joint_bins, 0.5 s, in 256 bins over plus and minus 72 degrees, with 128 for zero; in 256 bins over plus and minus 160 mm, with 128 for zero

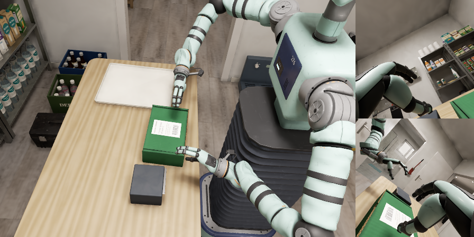R joints 64 60 -93 104 12 22 47, 404 -64 163, 4 56 -83, 22 80 55, 60, tips 12 2 104, 18 76 106, 4 75 106. L joints 9 57 -65 120 77 73 -66, 378 183 160, 83 -34 -45, -51 -12 -85, 59, tips 13 -3 105, 18 -75 106, 3 -75 105. Torso joints 342. Base. Camera 444 709 919, -4 -67 -74, -100 -3 8

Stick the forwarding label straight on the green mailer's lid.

130 144 122 125 118 151 126 188 129 130 128 128 128 128 128 128 128 128 128 128 128 128 128 128 189 128 128 128 128 128 128 128 128 128 128 128 128 128
